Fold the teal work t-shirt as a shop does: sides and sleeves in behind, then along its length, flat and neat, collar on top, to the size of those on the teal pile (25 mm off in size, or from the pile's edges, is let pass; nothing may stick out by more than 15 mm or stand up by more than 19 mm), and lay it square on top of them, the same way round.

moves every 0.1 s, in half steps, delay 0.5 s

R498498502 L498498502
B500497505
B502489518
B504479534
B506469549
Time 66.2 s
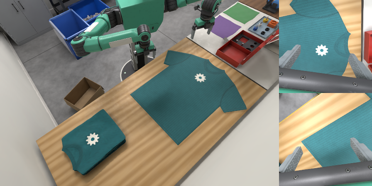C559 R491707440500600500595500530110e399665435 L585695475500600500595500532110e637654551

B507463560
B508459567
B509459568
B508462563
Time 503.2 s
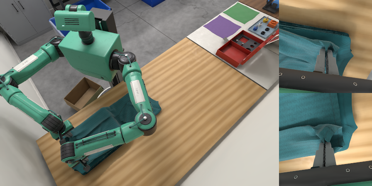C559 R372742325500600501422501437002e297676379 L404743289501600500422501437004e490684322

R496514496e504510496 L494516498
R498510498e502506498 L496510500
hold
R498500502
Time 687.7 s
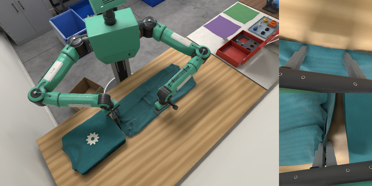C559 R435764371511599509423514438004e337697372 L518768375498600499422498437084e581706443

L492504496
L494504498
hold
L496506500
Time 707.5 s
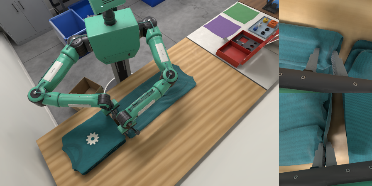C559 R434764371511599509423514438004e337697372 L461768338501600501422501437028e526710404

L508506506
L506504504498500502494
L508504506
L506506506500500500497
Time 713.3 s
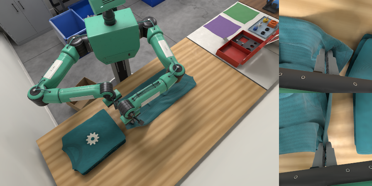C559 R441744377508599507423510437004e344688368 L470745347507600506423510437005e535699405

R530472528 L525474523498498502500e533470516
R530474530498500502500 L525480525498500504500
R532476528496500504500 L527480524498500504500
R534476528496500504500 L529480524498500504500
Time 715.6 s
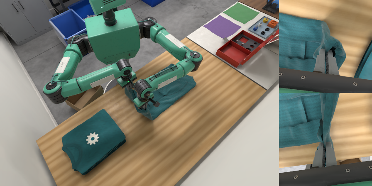C559 R463725396501600500423501437004e376673363 L488730362500600500423500437005e560690418

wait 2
B499502500
B496510500
B492520500
R504498506498502502500 B488531500
B484540501
B481548501
B478554501
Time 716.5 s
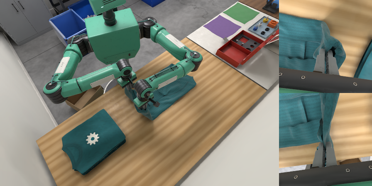C559 R463725396501600500423501437004e376673363 L488730362500600500423500437005e560690418

B476559501
R502498502 B475561501
B476562501
B476560501
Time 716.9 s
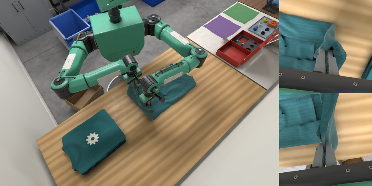C559 R473726404501600500422501437004e387672372 L498730370500600500423500437005e571690427

B477557501
B479551501
B482545501
B485537501
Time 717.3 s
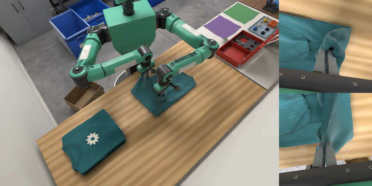C559 R495725421501600500422500437004e408672388 L520730387500600500423500437005e592690444

B489527500
B494516500
hold
hold
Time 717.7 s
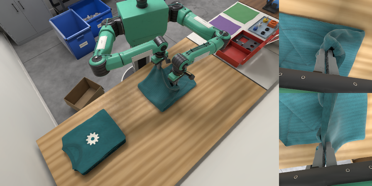C559 R516725438500600500422500437004e429672404 L541730404500600500423500436005e613690461

hold
hold
hold
hold
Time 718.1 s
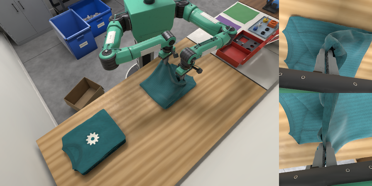C559 R527725446500600500422500437004e440672413 L552730413500600500423500436005e623690469

hold
hold
hold
hold
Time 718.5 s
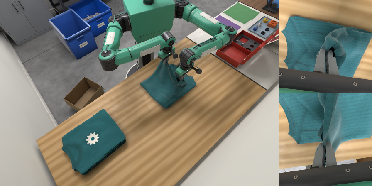C559 R526726445501600500422501437004e440672413 L551730412500600500423500436005e623690469

hold
R502502506498500502500 L502500506498500502500
R505506510496500504500 L506504508496500504500
R511512515496500506500 L509510513496500506500
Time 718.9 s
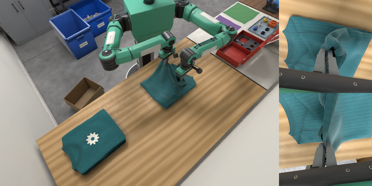C559 R527725446501600500423500437004e440672413 L552730412500600500423500436005e623690469

R517518517494500508500 L513514515494500508500
R519522519491500510500 L515518517491500510500
R519524523491500512500 L515520519491502512500
R519526523491500512500 L515522519491502512500
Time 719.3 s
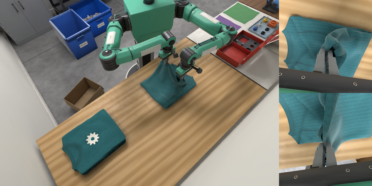C559 R527726446500600499422499437004e441672413 L552730413499600499423499436005e624690470

R519528521489500511500 L515524517491500512500
R519528519489500511500 L515526517491500512500
R519528517491500510500 L515526517491500512500
R517530517493500510500 L515526515491500510500
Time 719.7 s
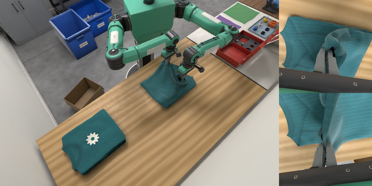C559 R531730450493600494423491437004e449672413 L555734416493600494423491437005e629693474

R517532517494500508500 L515526515494500508500
R517532517494500508500 L515528515494500508500
R515532517494500508500 L513530515494500508500
R515534517494500508500 L513530513494500508500
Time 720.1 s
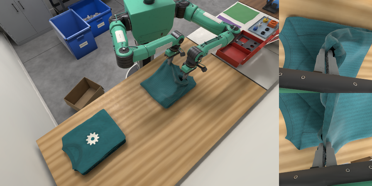C559 R535737454485598487424480438004e462672415 L558739419485598488424480438005e637699483

R513534515492500506500 L513530513494500508500
R511534513494500506500 L509532513494500508500
R511534513496500506500 L507530510496500506500
R509534511496500504500 L508528508496500504500
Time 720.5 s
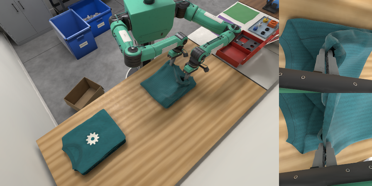C559 R540744457478596483426472439004e473674418 L562746422479596483426473439005e642704491

R508530508496500504500 L506526508496500504500
R504520506 L504520506
R502514506 L502512504
L500504502500500502500
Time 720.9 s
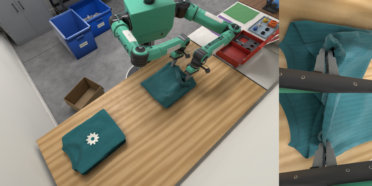C559 R543752460473594479427466441004e483677421 L565753425473594478427466441005e646709499

L498500502
Le500494498
hold
hold
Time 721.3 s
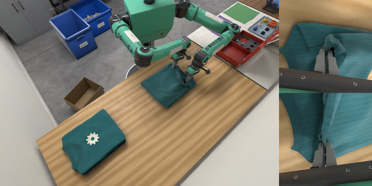C559 R545758462471593477428463442004e488681423 L567758426471593476428463441005e648712503

hold
R500502502498500502500 L498500500
R500504502 L500502500498500500500
R500506502498500502500 L502506502498500502500
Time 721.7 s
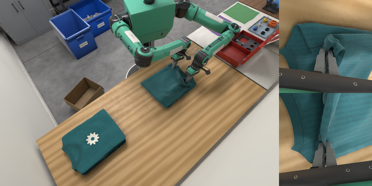C559 R545758462471593477428463441004e488681423 L567759426471593477428462441005e649712504

R500506502498500504500 L504508502498500504500
R502510504496500504500 L504510500496500504500
R504512504496500504500 L506512500496500504500
R502510504496500504500 L504512502496500504500
R500508504496500504500 L504508500496500504500
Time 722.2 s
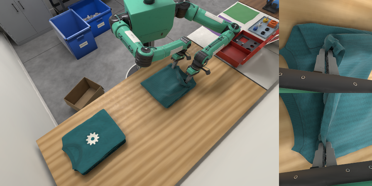C559 R545759462470592476428462442004e489682423 L567759426471593476428462442005e649712504

R500506504 L502506500
R500504502498500502500 L500504500
hold
hold
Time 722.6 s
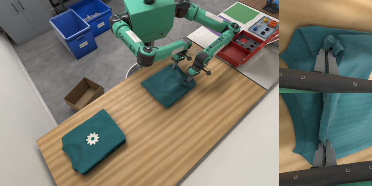C559 R546761463468591474429459443004e492683425 L569762426468591474429459442005e650714507

L500498502
hold
hold
R498498502500500500510 L498498502498500500510
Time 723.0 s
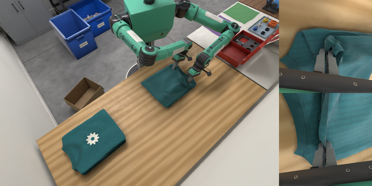C559 R547763463466590472430456443004e495683426 L569764426466590473430457443005e650715509

R498496502500500500516 L498496502500500500515
R498494502 L498494502500500500500
R498494500 L496492500
hold
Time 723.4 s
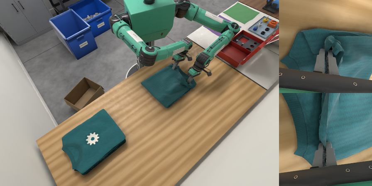C559 R547763463466590472430456444004e495684426 L570764426467590473430457443005e650715509

R498496502
hold
R498498502
hold
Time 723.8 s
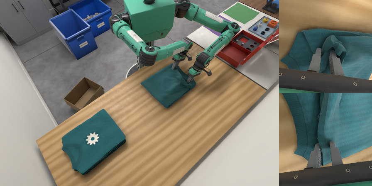C559 R547763463466590472430456443020e495683426 L570763426466590472430457443020e650714509

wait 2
R504496506 L504494506
R509490511502500498500 L511490511502500498500
R515484515504500496500 L517484517
R517480517504500494500 L517478519502500496500
R511472515507500490500 L513468515507500490500
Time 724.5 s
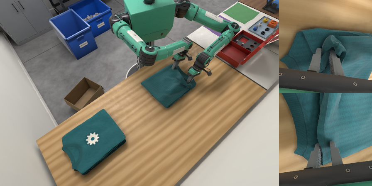C559 R547762463466590472430456443020e495683426 L569763426466590472430457443020e650714509

R503464510511500485510 L508460508511500485510
R496458504513500481500 L500456504513500481500
R492456502513500479500 L498454504513500479500
R490460501513500479500 L496458504513500479500
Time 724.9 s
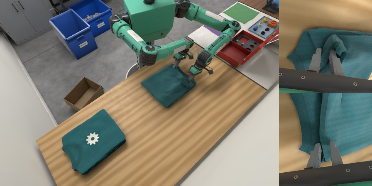C559 R549760465467591474430458443020e496683427 L572761429467591473430458443020e652713511

R488468501513500479510 L494464502513498479510
R480474495513500479500 L486472495513498479500
R473478488513498479500 L477476491511500477500
R467482484511498481500 L471482486511500479500
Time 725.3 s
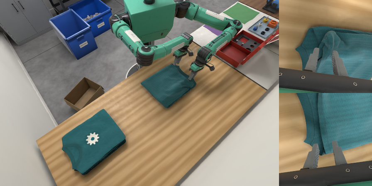C559 R550752467478596481426471440030e490680424 L574753430478596481425471440030e651708507

R467488484509500482500 L471486484509498482500
R475492489507500486500 L477492489507498486500
R482494491504500492500 L482494493505500490500
R490496497502500496500
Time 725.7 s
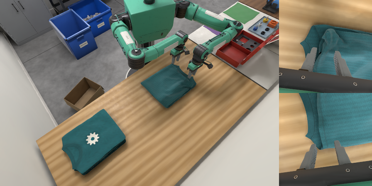C559 R547746466494599490422489438040e478680418 L573746430493599490423489437040e646702496

L496498500500500498500
hold
hold
hold
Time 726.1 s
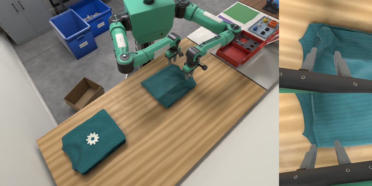C559 R541744462506600496422503437040e462682414 L567743426506600496423502437040e638698484

R498500502500500500506 L494502496500500500472
R500502502 L491506489502500500500
R500504504 L485512483506500498500
R500506506500500502500 L481516477506500496500e472500470
R500510508 L477522475506500496500
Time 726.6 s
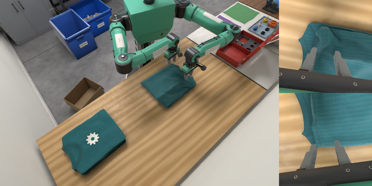C559 R541743462507600497422504437040e459682413 L566743426507600497423504437040e636698482

R502512508502500502500 L479524475508500496500
R503514510502498502500 L483530479510500497500
R505516510500498504500 L485530485508500496500
R505516512500500504500 L490532491506500496500
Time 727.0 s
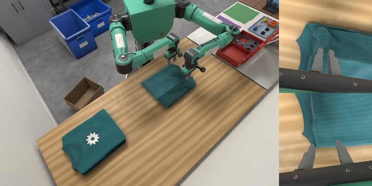C559 R541744462507600497422504437046e460683413 L565745424508600499423505437012e634699480

R507516512502500502504 L496532498506500496500
R507518512502500504500 L496532500
R505518510502500504500 L498530500
R506514508502500504500 L500524502
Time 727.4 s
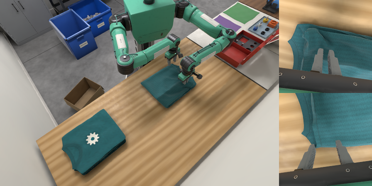C559 R542747463505600498423503437046e462684414 L561751418510599506423511437012e627700473

R504510506 L500516502
R502504504 L498506502
hold
R498498502
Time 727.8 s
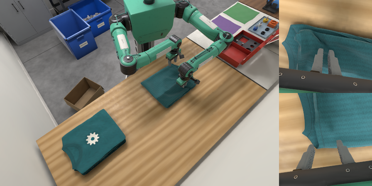C559 R543751466502600499423501437050e466687414 L560758417512599510423516438012e624703471

hold
L498500502
L498504502
L498508502
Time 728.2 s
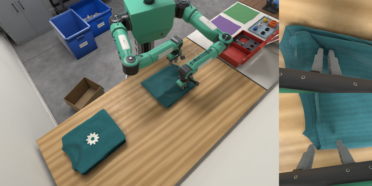C559 R544753467500600500423500437050e469688415 L560762417512599510423516438012e623705471

L498508502
L500510502
L500510500
L498508500
L498504502
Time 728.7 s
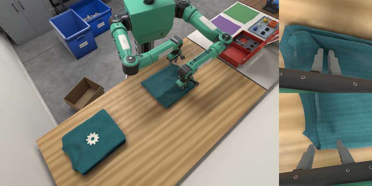C559 R544753467500600500423500437050e469688415 L560763417512599510423516438012e623706471

hold
hold
hold
hold
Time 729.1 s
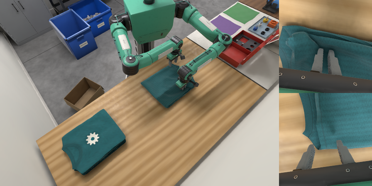C559 R544753467500600500423500437050e469688415 L560765417512599510423516438012e623707471

L498500502
L500502502
L500504502
L500504502
L500504502
L500506502
hold
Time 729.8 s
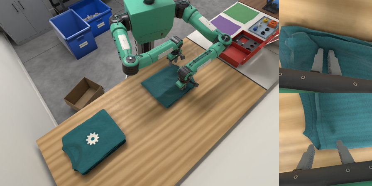C559 R544753467500600500423500437050e469688415 L560766417512599510423516438012e623707471

hold
hold
L500504502500500500508
L502506504498500502500
L504506506498500504509
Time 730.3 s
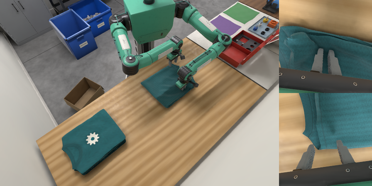C559 R544753467500600500423500437050e469688415 L560767417512599510423515438012e623708471

L508506508498498504500
L506506508498500504508
L508506508498500502500
L508506508498500502509
L508506508
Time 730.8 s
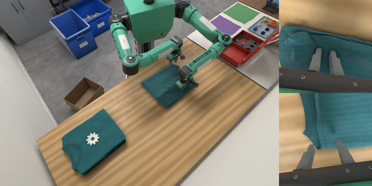C559 R544753467500600500423500437050e469688415 L560766417511599509423514438019e624708472

L506506508500500500508
L508506508500500500500
L508506508498500502508
L507506510
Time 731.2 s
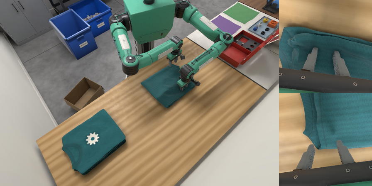C559 R544753467500600500423500437050e469688415 L562766418508599506423510437036e627708475

L508506508500500500509
L508506508
L508506508500500500508
L508506508
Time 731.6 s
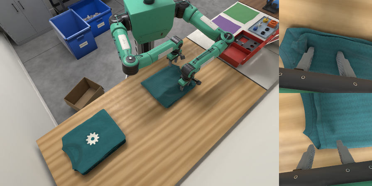C559 R544753467500600500423500437050e469688415 L563766419506600505422508437052e629709477

L508506508500500500508
L507506510
L508508508500498500508
L508506508
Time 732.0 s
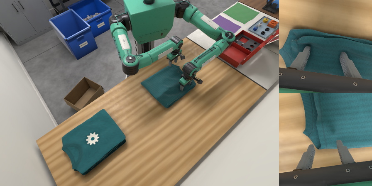C559 R544753467500600500423500437050e469688415 L565767420505600504422506437069e632709479

L508506508500500500508
L508508508
L508508508502500500508
L507506510502500498500
